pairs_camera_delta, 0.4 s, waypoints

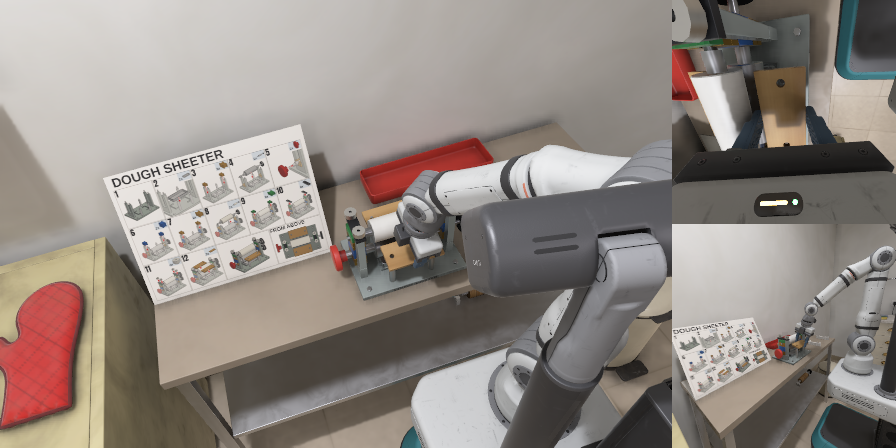R 158 51 1045, 2 43 90, 31 86 -42, 55. Base. Camera 1697, -10 -65 -75

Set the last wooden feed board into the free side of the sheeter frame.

position x=+1 y=+6 z=+7 grip=-10
